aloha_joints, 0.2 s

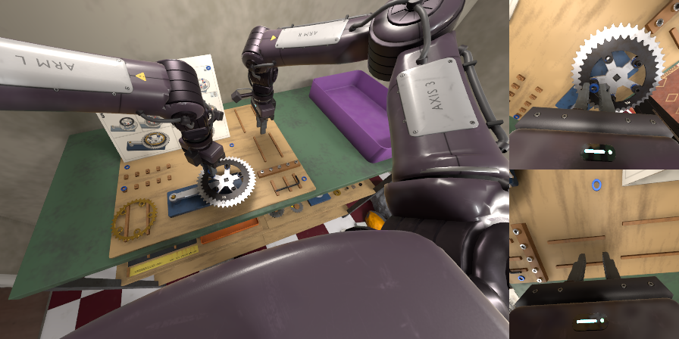R joints 114 24 -130 73 -68 29 47, 594 -217 935, 0 0 -100, 100 0 0, 31. L joints 127 7 -123 102 -56 30 -48, 446 7 956, 0 1 -100, -77 -63 -1, 17. Torso joints 688. Base. Camera 123 -26 1388, 53 -19 -83, -33 -94 0
[2.215, 0.129, -2.153, 1.775, -0.979, 0.529, -0.842, 0.15, 1.998, 0.427, -2.263, 1.276, -1.189, 0.511, 0.818, 0.28, 0.688, 0.000, 0.000, 0.000]

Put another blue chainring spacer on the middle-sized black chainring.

[2.207, 0.128, -2.154, 1.776, -0.969, 0.523, -0.859, 0.00, 1.998, 0.427, -2.263, 1.276, -1.189, 0.511, 0.818, 0.28, 0.688, 0.000, 0.000, 0.000]
